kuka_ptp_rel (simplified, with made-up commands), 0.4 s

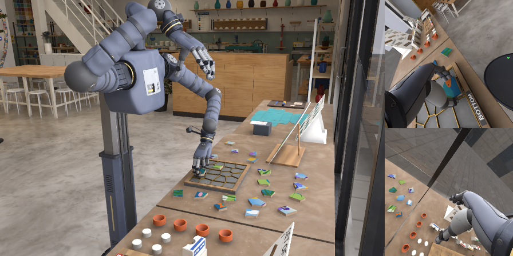R joints 108 69 -65 108 -94 99 -142, 479 -340 557, 0 0 -100, 100 0 0, 96, tips 15 -12 123, 21 106 124, 4 106 125, -13 107 122, -28 104 102. L joints 45 42 -90 112 58 -40 -19, 331 42 44, 0 0 -100, -4 100 0, 51, tips 15 -12 124, 24 -78 126, 6 -79 125, -10 -42 57, -21 -41 52. Torso joints 832. Camera 895 -1270 696, -40 87 -29, 91 41 -1

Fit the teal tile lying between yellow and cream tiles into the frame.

L: PTP_REL {A1 -0.48, A2 -0.39, A3 -0.32, A4 -1.35, A5 0.13, A6 0.91, A7 -0.89}
L: GRIP(36.3)
